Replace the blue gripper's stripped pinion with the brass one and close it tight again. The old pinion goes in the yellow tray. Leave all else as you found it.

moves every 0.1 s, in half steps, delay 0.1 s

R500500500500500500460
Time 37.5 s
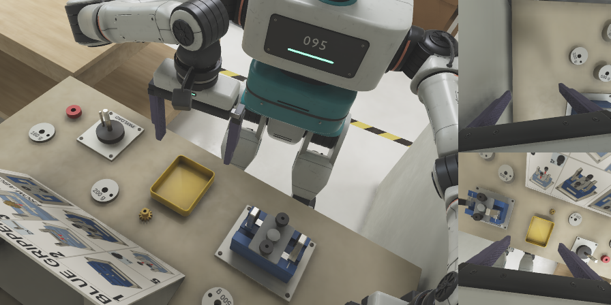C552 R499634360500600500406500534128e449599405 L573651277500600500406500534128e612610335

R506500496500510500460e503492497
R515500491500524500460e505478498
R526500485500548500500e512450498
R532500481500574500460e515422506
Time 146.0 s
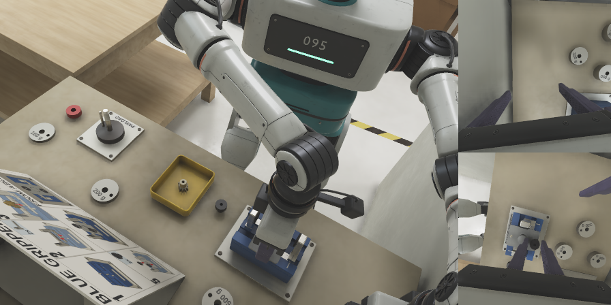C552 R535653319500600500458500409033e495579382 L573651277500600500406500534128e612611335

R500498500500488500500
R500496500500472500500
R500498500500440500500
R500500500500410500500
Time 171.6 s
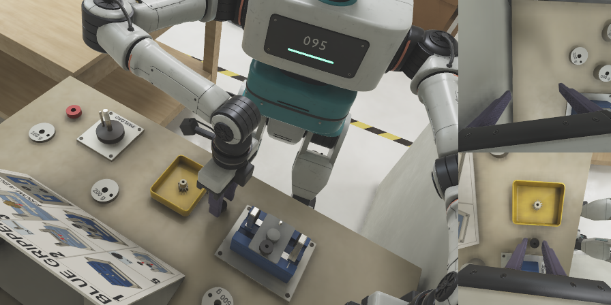C552 R515668349500600500557500582039e457595396 L573651277500600500406500534128e612611335

hold
hold
R500498500500500500494
hold
R500500500
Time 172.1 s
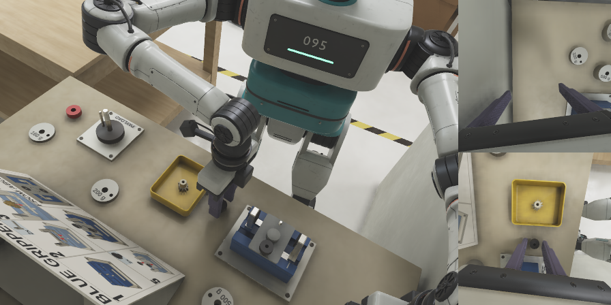C552 R515669349500600500557500582035e457595396 L573651277500600500406500534128e612611335

hold
R500500500500500500494
hold
R500500500500500500494
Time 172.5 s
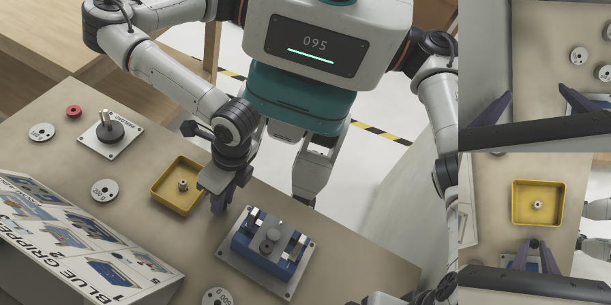C552 R515669349500600500557500582027e457595396 L573651277500600500406500534128e612611335

hold
hold
hold
R500488500500500500494
R500474500500498500500
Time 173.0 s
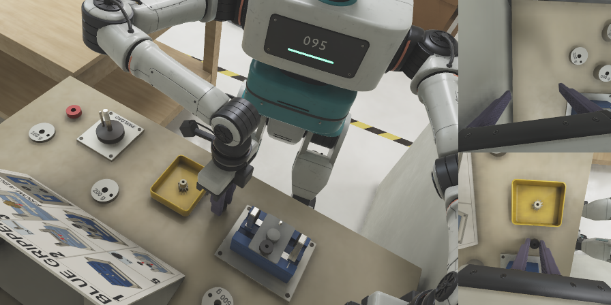C552 R515668349500600500557500582025e457595396 L573651277500600500406500534128e612611335

R503454499500482500500
R503438499500462500500
R506430496500438500500
R511428494500418500500
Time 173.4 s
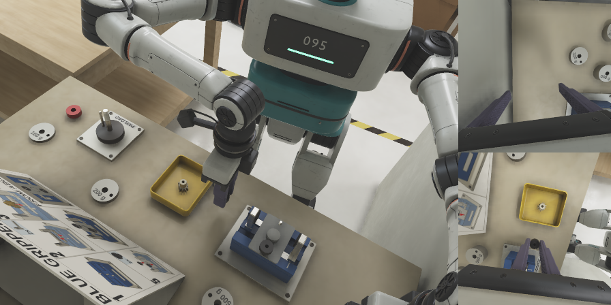C552 R516655348500600499532500595025e458590397 L573651277500600500406500534128e612611335

R516430492502408501500
R522432488499404502500e528476484
R533438483500402500500e537474479
R542444478500402500500
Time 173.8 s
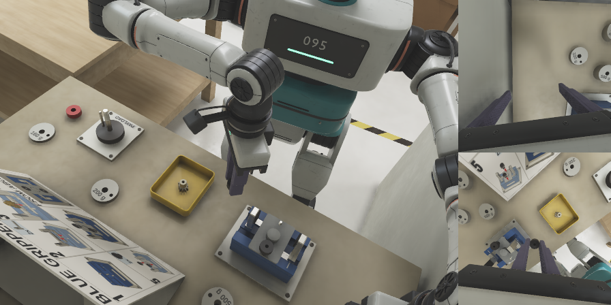C552 R521640346500600500461500592025e464585394 L573651277500600500406500534128e612610335

R551458471500402500500
R557470467497404501500
R562486465497404501500
R562500465498402499500
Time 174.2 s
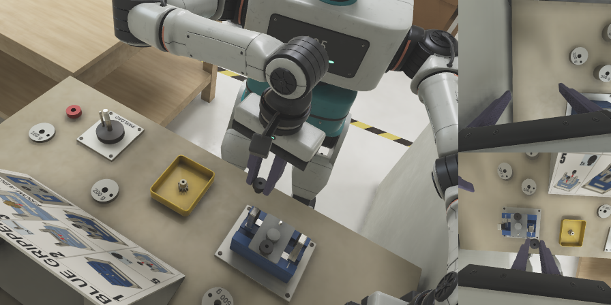C552 R534633339500600500409500542025e478584386 L573651277500600500406500534128e612610335

R554524468498404499500
R542546476498408499500
R528556486498424499500
R514554493499446502500
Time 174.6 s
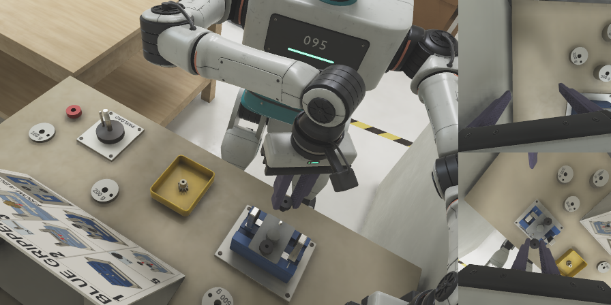C552 R543642334500600500403500477025e487590381 L573651277500600500406500534128e612610335

R503540497499470502500
R501522498
R500510500499498497500
hold
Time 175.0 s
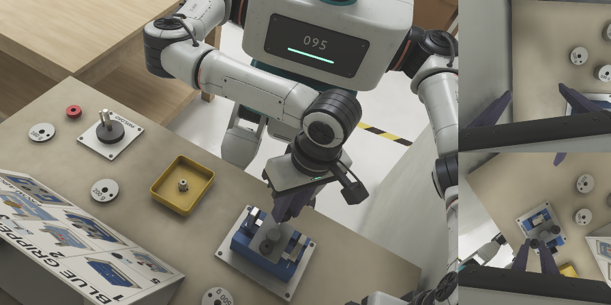C552 R544648334500600500407500463025e486593380 L573651277500600500406500534128e612610335

R500500500500500500500
hold
hold
hold
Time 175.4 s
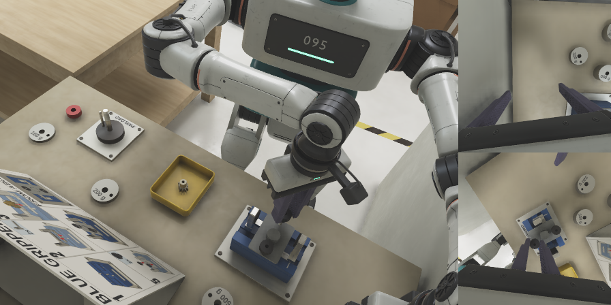C552 R544648334500600500407500463025e486593380 L573651277500600500406500534128e612610335

R498502499
R498504499
R500506500
R500508500
R500510500
